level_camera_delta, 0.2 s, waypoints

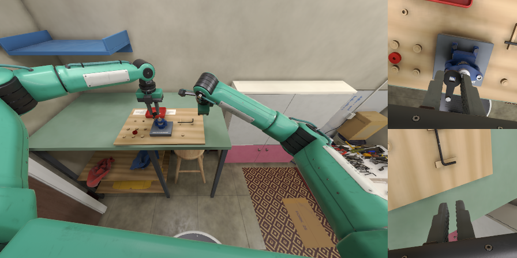R 39 391 534, -1 87 49, -1 -49 87, 11. L -202 400 536, 0 100 0, 100 0 0, 24. Camera 536, 0 70 72, 100 0 0

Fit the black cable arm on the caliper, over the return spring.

R500500500 L519508493500500500491
